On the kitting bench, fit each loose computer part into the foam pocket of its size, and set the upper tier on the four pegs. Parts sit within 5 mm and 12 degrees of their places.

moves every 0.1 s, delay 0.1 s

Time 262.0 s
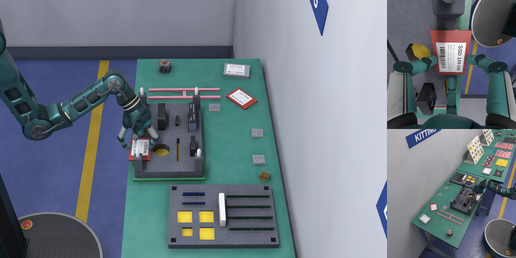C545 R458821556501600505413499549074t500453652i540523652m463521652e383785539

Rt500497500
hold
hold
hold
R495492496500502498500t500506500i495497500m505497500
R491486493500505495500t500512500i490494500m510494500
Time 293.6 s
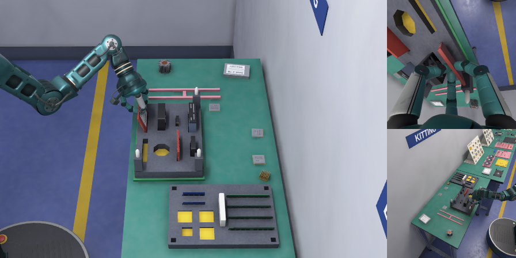C545 R457812582521598499451511587005t500491649i513507652m492504649e389774556

R506501500500500509500
R507501500500500510500
R507500500500500510500
R507500500500500510500
R506501500500500509500
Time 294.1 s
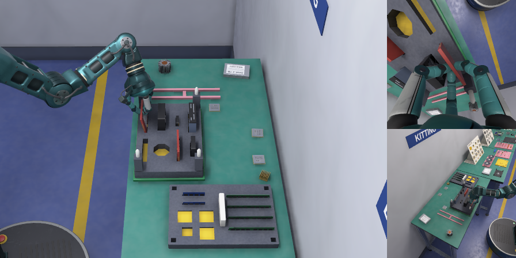C545 R460813582503600499450502587005t500491649i513507652m492504649e398767559

R506502500500500509500
R506502500500500509500
R505503500500500507500
R503504500
R501505500
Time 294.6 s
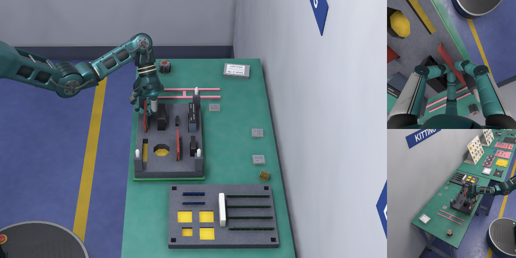C545 R462814582489599499450496587005t500491649i513507652m492504649e405761561

R500505500
R500505500
R500506500
R500505500
hold
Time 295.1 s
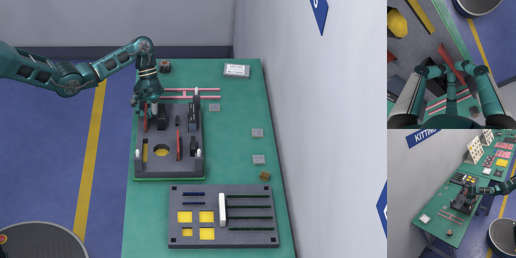C545 R462817582490599499450496587005t500491649i513507652m492504649e405761561

hold
Rt500503499
Rt500499500i492495495m502499499
Rt500493502i500500499m494503502
Rt500488503i505503500m490506503
Rt500489502i506504500m489506503
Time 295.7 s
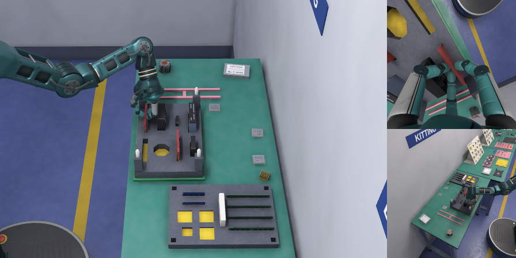C545 R462817582490599499450496587013t500485651i514508652m488507651e405761561

Rt500493502m491505503
Rm496502501
hold
R500499500t500501500
R500497500m501500500
R500492500
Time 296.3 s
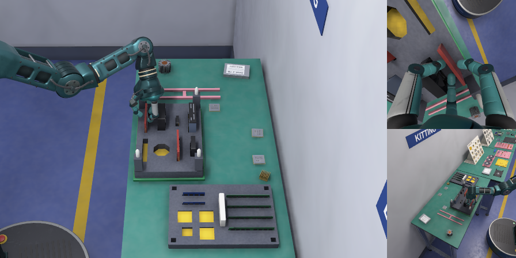C545 R462817583490599499450496587028t500478653i519511652m481511653e405761561

R500479500500499499500
R499467500501498497500
R499465500501497496500
R499472499501497497500
R499484500
